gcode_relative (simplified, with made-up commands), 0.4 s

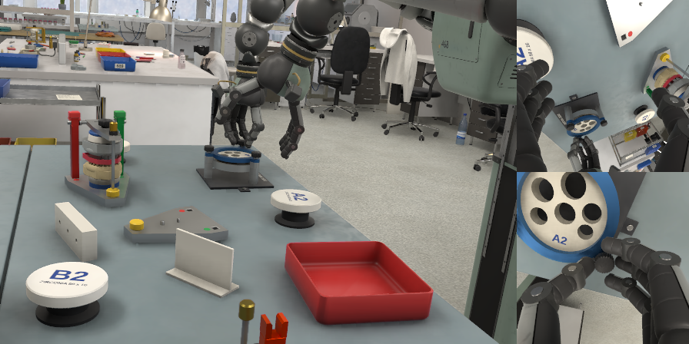R 578 -102 943, 1 0 -100, 58 -82 0, 21, tips 0 -18 144, 23 8 143, 0 21 147, -23 8 143. L 598 229 1034, 35 -22 -91, 93 1 36, 109, tips 0 64 145, 23 -63 146, 0 -63 146, -23 -63 146. Base. Camera 737 1217 1241, -15 -95 -27, -99 13 8

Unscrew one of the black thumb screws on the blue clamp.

T1 G91 G1 X0.0 Y-0.2 Z-0.3 A0.5 B0.5 C-47.5 S31.7
T1 M100 (thumb) 0.0 -6.0 1.7
T1 M100 (index) 0.0 11.5 3.3
T1 M100 (middle) 0.0 0.5 0.8
T1 M100 (ring) 0.0 11.5 3.3
T2 G91 G1 X0.0 Y0.0 Z0.0 A0.0 B0.0 C0.0 S109.0
